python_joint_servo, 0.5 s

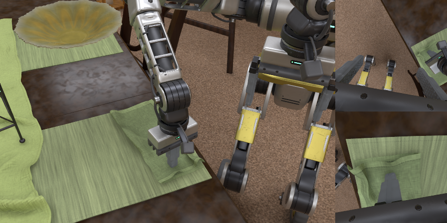R joints -64 136 42 99 106 -60 -11, 455 -259 15, 0 0 -100, 81 -58 0, 0. L joints 121 -2 -100 58 122 -98 60, 463 -44 271, 0 0 -100, 0 -100 0, 110. Torso joints 285. Camera 987 -70 670, -71 -27 -66, -36 93 1
right.servo_j([-1.118, 2.380, 0.742, 1.728, 1.855, -1.041, -0.199])
right.gripper.move(0.000)
left.servo_j([2.118, -0.036, -1.743, 1.013, 2.133, -1.706, 1.041])
left.gripper.move(0.110)
torso.move(0.285)

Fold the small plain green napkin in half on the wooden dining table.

right.servo_j([-1.144, 2.395, 0.756, 1.645, 1.886, -1.056, -0.263])
left.servo_j([2.117, -0.037, -1.743, 1.010, 2.133, -1.707, 1.040])
